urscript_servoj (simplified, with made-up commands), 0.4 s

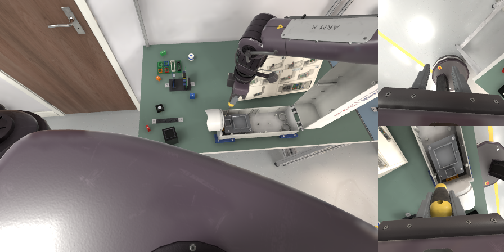R joints 103 5 -125 79 -58 19 66, 517 -19 1052, -1 0 -100, -99 -16 1, 31. L joints 68 137 -101 121 -59 0 -47, 109 539 1055, -1 0 -100, 87 -50 0, 44. Torso joints 912. Base. Head 20 66. Camera 110 24 1600, 38 14 -91, 34 -94 0
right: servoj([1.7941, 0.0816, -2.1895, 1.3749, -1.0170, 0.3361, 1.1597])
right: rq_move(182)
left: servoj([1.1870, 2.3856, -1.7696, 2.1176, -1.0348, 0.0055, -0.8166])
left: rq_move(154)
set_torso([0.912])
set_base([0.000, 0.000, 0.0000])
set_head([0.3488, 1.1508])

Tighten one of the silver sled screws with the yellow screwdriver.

right: servoj([1.8317, 0.0633, -2.2471, 1.4004, -0.9568, 0.3622, 0.3039])
right: rq_move(255)
left: servoj([1.1876, 2.3839, -1.7722, 2.1166, -1.0330, 0.0041, -0.8166])
